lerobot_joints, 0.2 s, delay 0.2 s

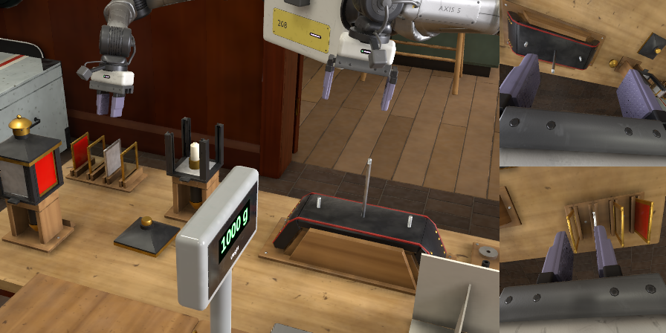R joints 68 50 -80 110 -114 72 30, 530 -215 1015, 27 16 -95, 50 -87 0, 28. L joints 0 100 15 120 102 -90 -109, 384 455 1243, 15 -1 -99, 63 -77 11, 94. Torso joints 430. Base. Camera 1217 1155 1681, -56 -67 -48, -77 63 2
{"right_j1.pos": 68.3, "right_j2.pos": 50.2, "right_j3.pos": -79.6, "right_j4.pos": 109.6, "right_j5.pos": -113.9, "right_j6.pos": 72.5, "right_j7.pos": 29.7, "right_grip.pos": 30, "left_j1.pos": 0.1, "left_j2.pos": 100.1, "left_j3.pos": 14.7, "left_j4.pos": 119.6, "left_j5.pos": 102.5, "left_j6.pos": -90.0, "left_j7.pos": -108.7, "left_grip.pos": 100, "t1.pos": 430.2, "forward.pos": 0.0, "left.pos": 0.0, "turn_left.pos": 0.0}

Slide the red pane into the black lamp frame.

{"right_j1.pos": 61.5, "right_j2.pos": 57.0, "right_j3.pos": -78.5, "right_j4.pos": 101.0, "right_j5.pos": -114.5, "right_j6.pos": 57.0, "right_j7.pos": 16.8, "right_grip.pos": 30, "left_j1.pos": 0.0, "left_j2.pos": 100.2, "left_j3.pos": 14.7, "left_j4.pos": 119.5, "left_j5.pos": 102.5, "left_j6.pos": -89.9, "left_j7.pos": -108.7, "left_grip.pos": 100, "t1.pos": 430.2, "forward.pos": -0.1, "left.pos": 0.0, "turn_left.pos": 0.0}
